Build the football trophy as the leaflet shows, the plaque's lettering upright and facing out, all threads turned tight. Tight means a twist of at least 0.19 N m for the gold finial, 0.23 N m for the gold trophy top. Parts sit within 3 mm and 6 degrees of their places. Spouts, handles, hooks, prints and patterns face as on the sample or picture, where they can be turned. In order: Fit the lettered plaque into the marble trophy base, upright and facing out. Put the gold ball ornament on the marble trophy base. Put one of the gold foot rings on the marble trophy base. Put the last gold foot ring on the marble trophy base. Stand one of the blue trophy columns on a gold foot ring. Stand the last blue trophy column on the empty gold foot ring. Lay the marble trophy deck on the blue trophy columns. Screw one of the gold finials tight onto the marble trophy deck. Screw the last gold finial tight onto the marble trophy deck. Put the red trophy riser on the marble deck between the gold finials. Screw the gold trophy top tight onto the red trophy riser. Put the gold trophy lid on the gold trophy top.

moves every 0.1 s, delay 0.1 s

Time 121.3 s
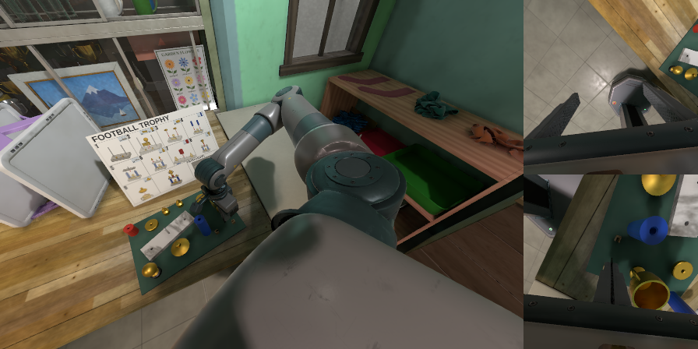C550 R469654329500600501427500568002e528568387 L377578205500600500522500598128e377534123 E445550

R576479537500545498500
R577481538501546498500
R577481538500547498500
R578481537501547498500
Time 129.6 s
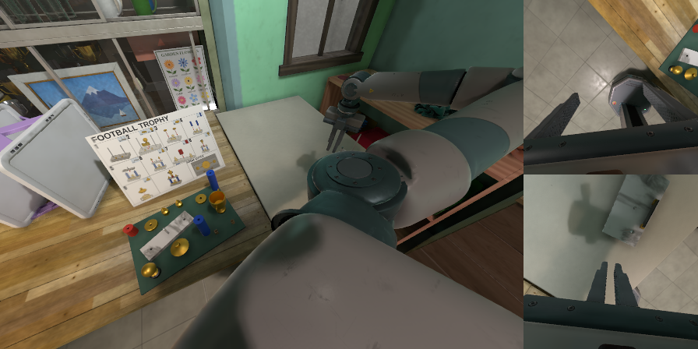C550 R576623392501600500583499444014e627533330 L376578205500600500522500598128e376533124 E445550

R420505463499484501500e476510542
R421505463499484501500e471512547
R421505462499484501500e464514552
R421504461500484501500e457518556
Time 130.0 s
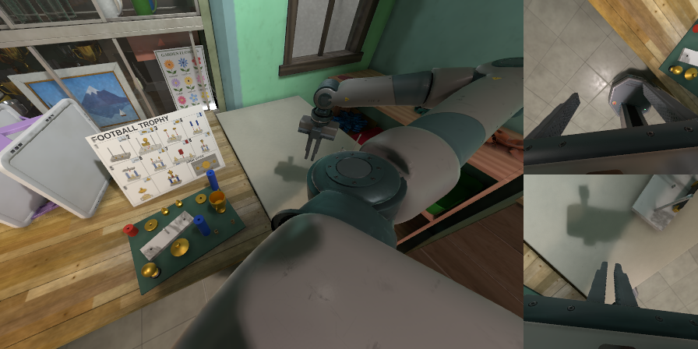C550 R551625381501600500591500459014e620536342 L376578205500600500522500598128e376534123 E445550

R421505460500484501540e450521559
R422504460500485501540
R423505459500485501535
R423504457499484500500
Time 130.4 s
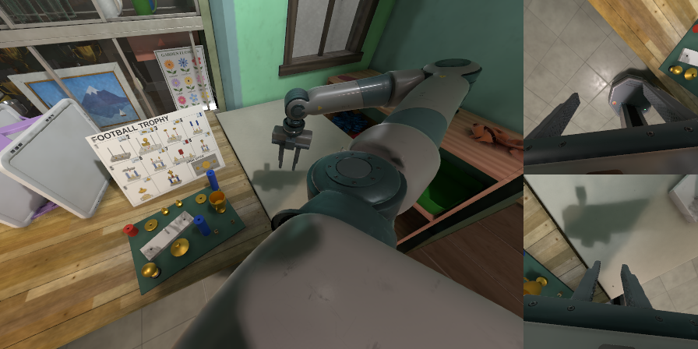C550 R526626370500600500597500475041e606542360 L377578205500600500522500598128e376533123 E445550

R424505456499484500500
R424504455499484500500
R425505454500484501500
R426504452500484501500e395527537
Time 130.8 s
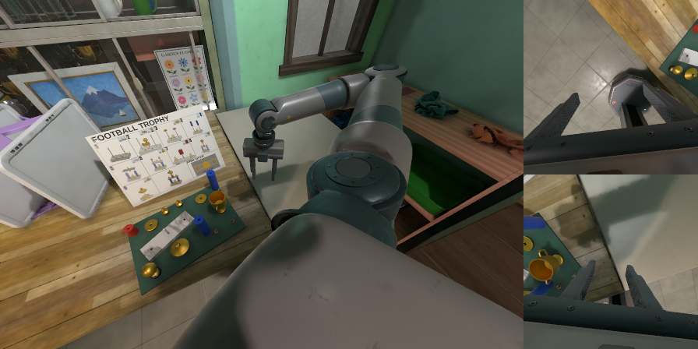C550 R500628355501600500600499494061e581550378 L377578205500600500522500598128e376533123 E445550

R427504451500484501500
R428504450500484501500
R429504448500484500500
R430505446500484501500e387520499
